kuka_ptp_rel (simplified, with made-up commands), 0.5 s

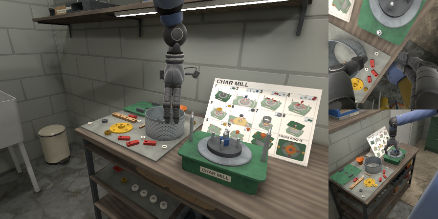R joints 114 42 -124 102 -70 13 -73, 784 -309 191, 1 -1 -100, -76 -65 0, 80, tips 0 -54 177, 15 49 178, -15 49 178. Torso joints 735. Base. Camera 351 -758 433, 61 71 -35, 76 -65 1

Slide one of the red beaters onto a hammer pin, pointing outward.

PTP_REL {A1 -2.37, A2 -2.76, A3 0.69, A4 4.15, A5 1.00, A6 -1.98, A7 6.28}
GRIP(80.1)
SET_thumb({thumb_x 0.0, thumb_y 1.9, thumb_z 0.0})
SET_index({index_x 0.0, index_y 1.3, index_z 0.0})
SET_middle({middle_x 0.0, middle_y 1.3, middle_z 0.0})
SET_torso({t1 -1.4})
